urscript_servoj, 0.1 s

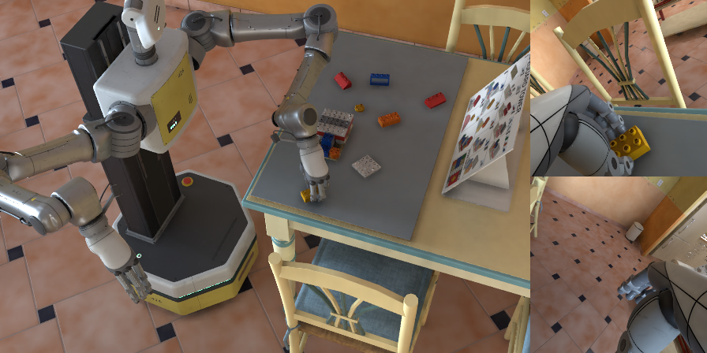R joints 82 134 -70 101 -76 71 -165, 371 -622 284, 0 0 -100, 90 -43 0, 104, tips 9 -10 133, 25 112 135, 7 113 135, -11 113 131. L joints 89 41 -88 116 54 -52 64, 594 -67 33, 0 -1 -100, -71 70 0, 26, tips 15 -30 134, 25 -73 135, 6 -72 135, -11 -44 68. Torso joints 554. Base. Camera 1070 -1174 1608, -31 55 -78, 91 41 -7
servoj([1.4367, 2.3443, -1.2138, 1.7565, -1.3255, 1.2327, -2.8820]) # right
rq_move(0) # right
set_thumb([0.009, -0.010, 0.133]) # right
set_index([0.025, 0.112, 0.135]) # right
set_middle([0.007, 0.113, 0.135]) # right
set_ring([-0.011, 0.113, 0.131]) # right
servoj([1.5469, 0.7131, -1.5412, 2.0270, 0.9460, -0.9160, 1.1139]) # left
rq_move(191) # left
set_thumb([0.015, -0.030, 0.134]) # left
set_index([0.025, -0.073, 0.135]) # left
set_middle([0.006, -0.072, 0.135]) # left
set_ring([-0.011, -0.044, 0.068]) # left
set_torso([0.554])
set_base([0.000, 0.000, 0.0000])

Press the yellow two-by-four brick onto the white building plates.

servoj([1.5649, 0.7206, -1.5310, 2.0348, 0.9713, -0.9233, 1.1089]) # left
rq_move(227) # left
set_thumb([0.018, -0.061, 0.123]) # left
set_index([0.024, -0.057, 0.131]) # left
set_middle([0.006, -0.057, 0.130]) # left
set_ring([-0.011, -0.044, 0.066]) # left
set_base([0.000, 0.000, 0.0003])
